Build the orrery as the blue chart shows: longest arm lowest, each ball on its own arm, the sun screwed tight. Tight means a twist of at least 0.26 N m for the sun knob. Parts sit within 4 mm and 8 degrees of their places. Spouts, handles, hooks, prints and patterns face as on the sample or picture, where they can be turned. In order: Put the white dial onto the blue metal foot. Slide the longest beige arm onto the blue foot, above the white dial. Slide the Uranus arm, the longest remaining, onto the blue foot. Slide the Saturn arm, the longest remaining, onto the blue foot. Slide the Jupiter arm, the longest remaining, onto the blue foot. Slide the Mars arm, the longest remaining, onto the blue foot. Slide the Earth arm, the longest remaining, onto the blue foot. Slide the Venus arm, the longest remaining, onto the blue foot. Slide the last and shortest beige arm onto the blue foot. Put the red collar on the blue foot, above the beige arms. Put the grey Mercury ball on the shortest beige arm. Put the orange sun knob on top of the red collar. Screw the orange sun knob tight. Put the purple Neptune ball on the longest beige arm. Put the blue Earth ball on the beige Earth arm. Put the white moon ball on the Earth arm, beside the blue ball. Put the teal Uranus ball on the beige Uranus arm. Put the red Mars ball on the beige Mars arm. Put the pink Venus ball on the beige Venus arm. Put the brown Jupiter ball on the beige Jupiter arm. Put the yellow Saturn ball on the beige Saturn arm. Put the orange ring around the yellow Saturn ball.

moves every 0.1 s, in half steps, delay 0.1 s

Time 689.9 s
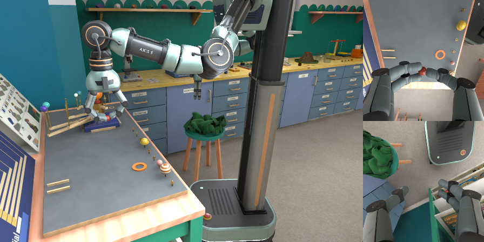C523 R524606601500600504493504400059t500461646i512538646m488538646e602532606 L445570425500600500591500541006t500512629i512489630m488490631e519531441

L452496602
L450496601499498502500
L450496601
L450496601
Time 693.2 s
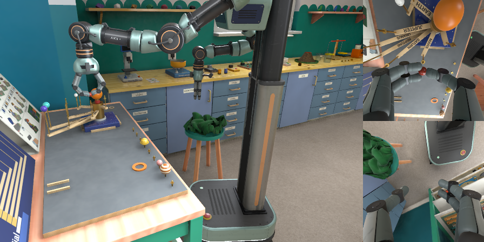C523 R524606601500600503493503400059t500461646i512538646m488538646e602532606 L413575486500600500589500545006t500513629i512489630m488490630e492518485

L502518501
L503508499
hold
L503502499
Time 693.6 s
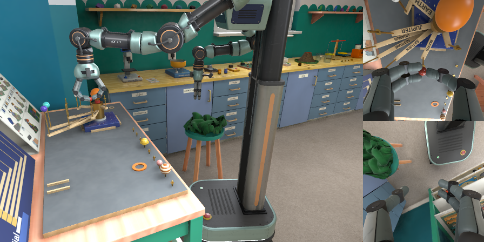C523 R524606601500600503493503400059t500461646i512538646m488538646e602532606 L412578487500600500589501545006t500513629i512490630m488490630e492518485

hold
Lt500497499i500504499m500503499
Lt500492497i500507497m500507497
Lt500487493i500511494m500511494
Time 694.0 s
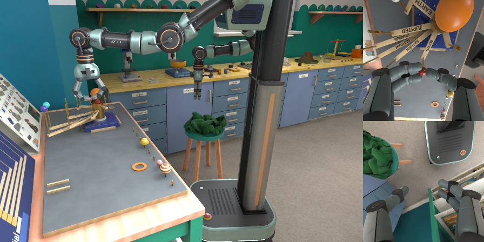C523 R524606601500600503493503400059t500461646i512538646m488538646e602532606 L412578487499600500589501545005t500512629i512490630m488490630e492518485

Lt500486492i500512493m500512493
hold
L503506499
L503508499500504500500
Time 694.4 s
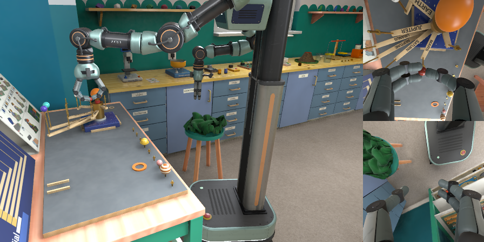C523 R524606601500600503493503400059t500461646i512538646m488538646e602532606 L412578487499600500589501545004t500511629i512490630m488490630e492518485

L504508498500522500500i500513492
L504508498501546498500
L504508498499574497500
L503506495498598499500
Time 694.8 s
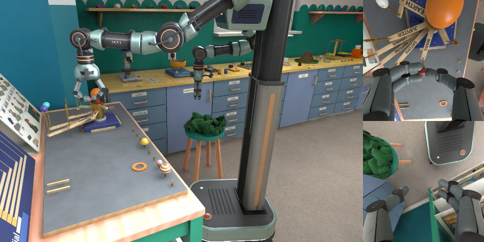C523 R524606601500600503493503400059t500461646i512538646m488538646e602532606 L412579487500600500598500517003t500511629i512490630m488491630e492517484

L503506495500610500500
L503506495500614500500t500487491i500512493
L502506497500614500500
L502506497498614499500
